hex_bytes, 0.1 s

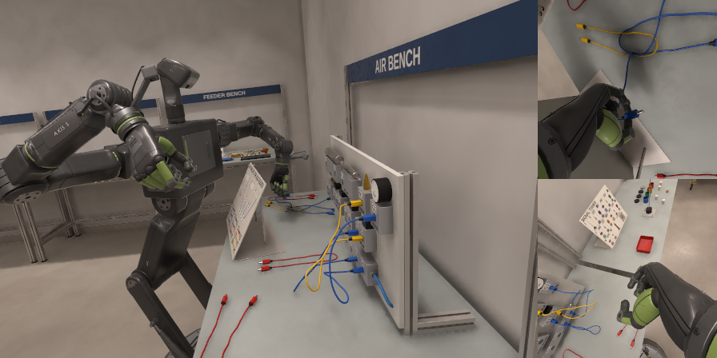R -165 139 598, 63 72 30, 7 34 -94, 14, tips 17 26 106, 17 67 108, 7 43 75, -10 40 66, -21 39 60. L 17 434 1323, -5 71 -70, 28 -66 -69, 2, tips 16 -33 107, 23 -55 109, 6 -45 63, -11 -43 56, -22 -42 51. Base. Camera 554, -3 25 97, 99 11 0

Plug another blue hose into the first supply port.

800800800800800800DB28008008008008008008008008008008008008008008007BC8BD8D778F7F07DEFFF800800800800800800800800800800800800800800800800800800
